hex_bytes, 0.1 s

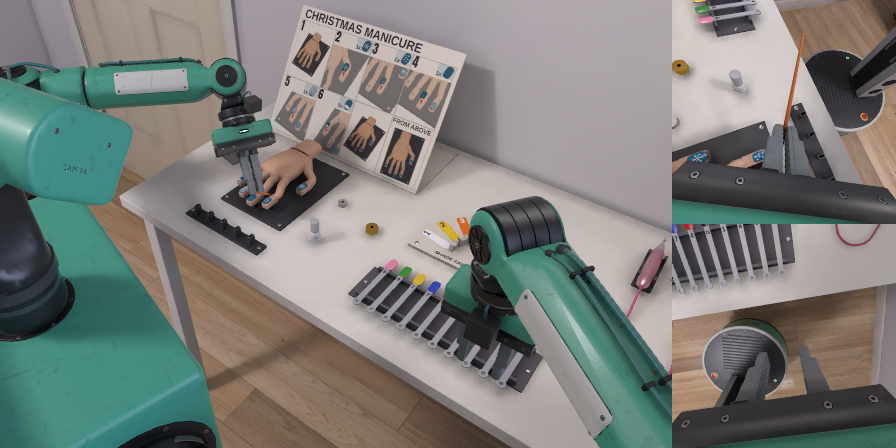R 180 609 432, 0 100 1, 81 0 -59, 36. L -153 698 886, 24 78 -58, -92 -1 -39, 4. Base. Camera 793, 0 67 75, 100 0 0

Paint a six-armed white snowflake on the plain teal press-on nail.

800800800800800800ACE7FA7D47F08DB814705F6E800800800
